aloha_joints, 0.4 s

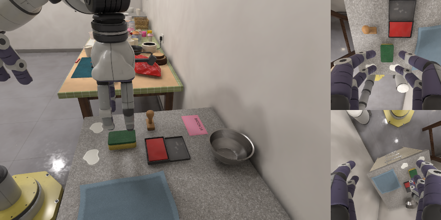R joints 128 26 -106 80 -57 97 138, 716 -206 1175, 0 0 -100, -6 100 0, 202, tips 30 -117 235, 29 116 235, -29 116 235, -29 -116 235. L joints 115 1 -121 48 -51 87 -26, 874 63 996, -1 1 -100, 43 -90 -1, 76, tips 29 55 234, 29 -46 234, -29 -47 234, -29 47 234. Torso joints 533. Camera 1126 -366 1352, -19 80 -57, 97 26 4
[2.001, 0.020, -2.119, 0.846, -0.898, 1.510, -0.452, 0.38, 0.029, 0.055, 0.234, 0.029, -0.046, 0.234, -0.029, -0.047, 0.234, -0.029, 0.047, 0.234, 2.232, 0.456, -1.857, 1.400, -1.001, 1.701, 2.403, 1.00, 0.030, -0.117, 0.235, 0.029, 0.116, 0.235, -0.029, 0.116, 0.235, -0.029, -0.116, 0.235, 0.533]

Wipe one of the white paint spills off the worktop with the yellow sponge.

[1.995, 0.019, -2.118, 0.853, -0.903, 1.488, -0.434, 0.39, 0.029, 0.052, 0.235, 0.029, -0.052, 0.234, -0.029, -0.052, 0.234, -0.029, 0.052, 0.234, 2.232, 0.457, -1.857, 1.402, -1.001, 1.699, 2.403, 1.00, 0.030, -0.117, 0.235, 0.029, 0.116, 0.235, -0.029, 0.116, 0.235, -0.029, -0.116, 0.235, 0.533]
